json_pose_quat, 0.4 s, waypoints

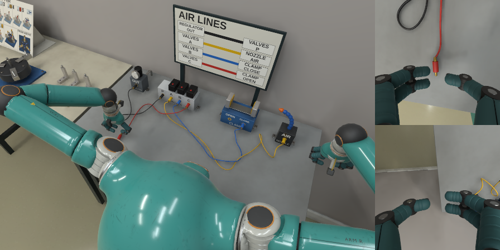R 418 -398 193, 31 -11 -94, 4 99 -10, 23, tips 0 -20 129, 12 19 131, -12 20 131. L 273 424 56, 9 7 -99, 12 -99 -6, 22, tips 0 20 129, 12 -19 130, -12 -19 131. Base. Camera -227 -155 943, 58 28 -76, 45 -89 2
{"right": {"position": [0.418, -0.398, 0.193], "rotation": [0.158, 0.011, 0.986, -0.053], "gripper": 0.023, "thumb": [0.000, -0.020, 0.129], "index": [0.012, 0.019, 0.131], "middle": [-0.012, 0.020, 0.131]}, "left": {"position": [0.273, 0.424, 0.056], "rotation": [0.031, -0.997, -0.059, -0.048], "gripper": 0.022, "thumb": [0.000, 0.020, 0.129], "index": [0.012, -0.019, 0.130], "middle": [-0.012, -0.019, 0.131]}, "base": [0.000, 0.000, 0.000]}

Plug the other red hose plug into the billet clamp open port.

{"right": {"index": [0.012, 0.019, 0.130]}, "left": {"position": [0.268, 0.428, 0.041], "rotation": [0.029, -0.993, -0.108, -0.050], "middle": [-0.012, -0.020, 0.131]}}
